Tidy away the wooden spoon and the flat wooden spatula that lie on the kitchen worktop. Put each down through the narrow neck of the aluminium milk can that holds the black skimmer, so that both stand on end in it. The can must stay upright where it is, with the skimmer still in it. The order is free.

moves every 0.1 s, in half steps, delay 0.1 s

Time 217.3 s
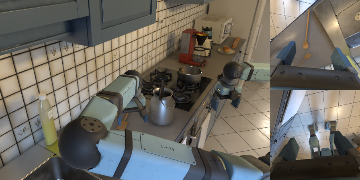C528 R601636470500600500597500522094e700602481 L496632436500600500403500477094e473574340

hold
L495512488
L484532471
L475548455502502500500
L473556450
L475556453502502500500e481656449
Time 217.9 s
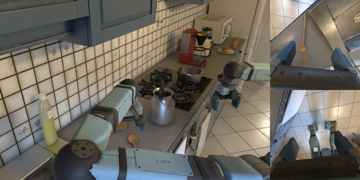C528 R601636470500600500597500522094e700602481 L491642428500600501402500478094e469591330

Re500498500 L480548467e488692469
L485540477500504502500e503686488
L485538477500504502500e515642489
L484538475
L476552475504504502500e522568469
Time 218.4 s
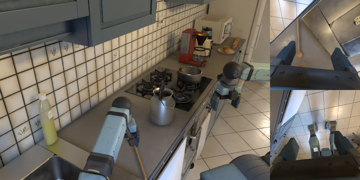C528 R601637470500600500597500522094e700602481 L486653420500600503402500481094e470634324

L467574480508508501500e527562458
L464584504508510501500
L471578542510512503500e502514506
L482560567512512503500e490496535
L493538577510512501500e487496551
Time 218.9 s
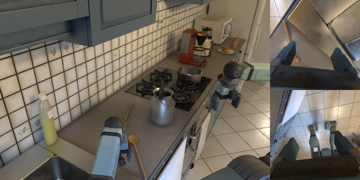C528 R601636470500600500597500522094e700602481 L479673426499599512400500491094e473642322

L497522578508510501500e494518563
L499516586510508501500e509558578
L502514596510508499500e518576591
L507510606510510499500
L509506610510510499500
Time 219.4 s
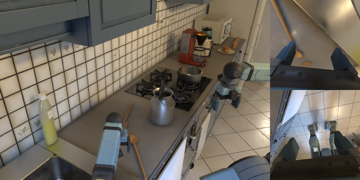C528 R601636470500600500597500522094e700602481 L479678451500598520400500500094e475656344

L509502608508508501500
L509500608508508501500
L509500610508508499500
L509500610508508499500
L509498608510508499500
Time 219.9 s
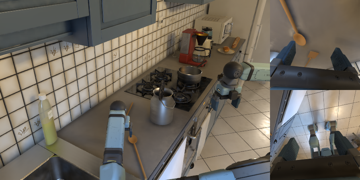C528 R601636470500600500597500522094e700602481 L481680480503597526400500509094e484664373

L509498608510508499500
L509498608508506499500
L507500608508506499500e548490597
L505504608508508499500e552486595
L507506608508508499500
